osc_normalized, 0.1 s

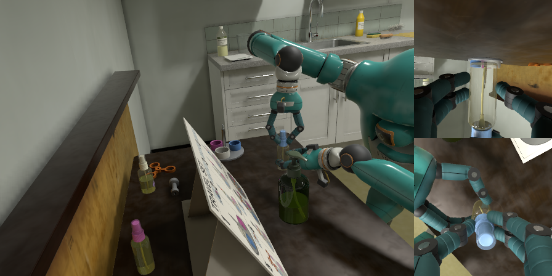R 402 -205 142, 8 -1 -100, 59 -81 6, 14, tips 0 -17 145, 12 13 146, -12 16 146. L 401 -199 73, 5 -94 -35, 100 5 1, 31, tips 0 25 145, 12 -24 146, -12 -24 147. Base. Camera 1008 403 527, -45 -80 -39, -84 53 -11

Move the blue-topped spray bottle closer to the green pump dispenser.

[0.000, 0.000, 0.000, 0.000, 0.000, 0.000, 1.00, 0.000, 0.000, 0.000, 0.000, 0.000, 0.000, 0.000, 0.000, 0.000, 0.000, 0.000, 0.000, 0.000, 0.000, 0.000, 0.78, 0.000, -0.033, -0.022, 0.000, 0.030, -0.015, 0.000, 0.030, -0.015, 0.000, 0.000, 0.000]
